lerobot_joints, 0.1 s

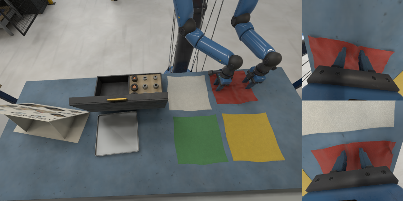R joints -40 18 71 0 -89 -50, 435 80 13, 0 0 -100, -100 1 0, 39. L joints 9 1 93 0 -93 -100, 437 276 13, 0 1 -100, 100 -1 0, 39. Torso joints 802. Base. Camera 896 -363 788, -46 0 -89, 8 100 -4
{"right_j1.pos": -39.9, "right_j2.pos": 17.9, "right_j3.pos": 70.5, "right_j4.pos": -0.2, "right_j5.pos": -88.5, "right_j6.pos": -49.6, "right_grip.pos": 42, "left_j1.pos": 9.4, "left_j2.pos": 0.9, "left_j3.pos": 92.6, "left_j4.pos": -0.3, "left_j5.pos": -93.3, "left_j6.pos": -100.0, "left_grip.pos": 42, "t1.pos": 802.1, "forward.pos": 0.0, "left.pos": 0.0, "turn_left.pos": 0.0}

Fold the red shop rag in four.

{"right_j1.pos": -39.9, "right_j2.pos": 17.7, "right_j3.pos": 70.2, "right_j4.pos": -0.2, "right_j5.pos": -88.1, "right_j6.pos": -49.6, "right_grip.pos": 31, "left_j1.pos": 9.8, "left_j2.pos": 1.0, "left_j3.pos": 92.2, "left_j4.pos": 0.2, "left_j5.pos": -93.1, "left_j6.pos": -100.3, "left_grip.pos": 31, "t1.pos": 801.6, "forward.pos": 0.0, "left.pos": 0.0, "turn_left.pos": 0.0}
